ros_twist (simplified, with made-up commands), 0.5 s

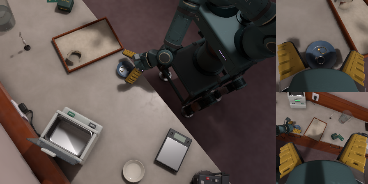R 407 -305 442, 79 16 -59, 42 -84 34, 87. L 591 -54 34, 73 -32 -60, -41 -91 0, 87. Camera 884 333 1170, -24 -22 -94, -87 49 11

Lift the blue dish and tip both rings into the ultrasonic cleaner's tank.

right_twist: {linear: {x: 0.000, y: 0.000, z: 0.000}, angular: {x: 0.00, y: 0.00, z: 0.00}}
right_gripper: {position: 0.087}
left_twist: {linear: {x: -0.001, y: -0.001, z: -0.031}, angular: {x: 0.00, y: 0.00, z: 0.00}}
left_gripper: {position: 0.047}
